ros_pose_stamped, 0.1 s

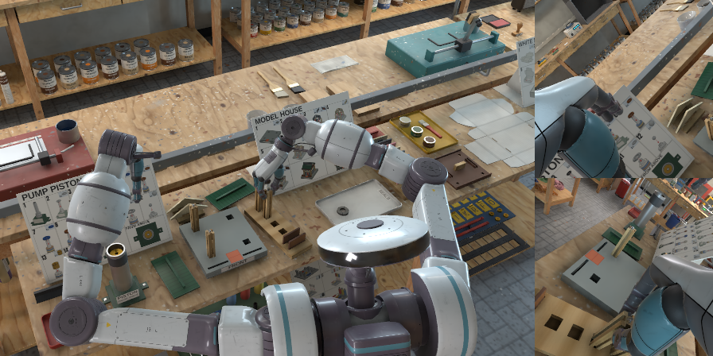R 740 125 132, 1 0 -100, -41 91 -1, 4, tips 21 40 153, 24 75 155, 9 54 79. L 661 541 304, 0 0 -100, -100 0 0, 119, tips 22 14 152, 30 -130 154, 6 -130 154. Camera -663 388 1449, 74 -14 -66, -16 -99 3
right_pose: {position: {x: 0.7398, y: 0.1255, z: 0.1324}, orientation: {x: -0.209, y: 0.978, z: -0.003, w: 0.003}}
right_gripper: {position: 0.0043}
right_thumb: {thumb_x: 0.0212, thumb_y: 0.0399, thumb_z: 0.1528}
right_index: {index_x: 0.0238, index_y: 0.0748, index_z: 0.1547}
right_middle: {middle_x: 0.0091, middle_y: 0.0542, middle_z: 0.0792}
left_pose: {position: {x: 0.6611, y: 0.5407, z: 0.3037}, orientation: {x: 0.707, y: -0.707, z: 0.000, w: 0.000}}
left_gripper: {position: 0.1190}
left_thumb: {thumb_x: 0.0215, thumb_y: 0.0137, thumb_z: 0.1519}
left_index: {index_x: 0.0299, index_y: -0.1297, index_z: 0.1536}
left_middle: {middle_x: 0.0058, middle_y: -0.1302, middle_z: 0.1545}

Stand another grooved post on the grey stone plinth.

right_pose: {position: {x: 0.7389, y: 0.1257, z: 0.1444}, orientation: {x: -0.209, y: 0.978, z: -0.004, w: 0.003}}
right_gripper: {position: 0.0000}
right_thumb: {thumb_x: 0.0236, thumb_y: 0.0594, thumb_z: 0.1465}
right_index: {index_x: 0.0271, index_y: 0.0545, index_z: 0.1472}
right_middle: {middle_x: 0.0091, middle_y: 0.0563, middle_z: 0.0786}
left_pose: {position: {x: 0.6611, y: 0.5406, z: 0.3037}, orientation: {x: 0.707, y: -0.707, z: 0.000, w: 0.000}}
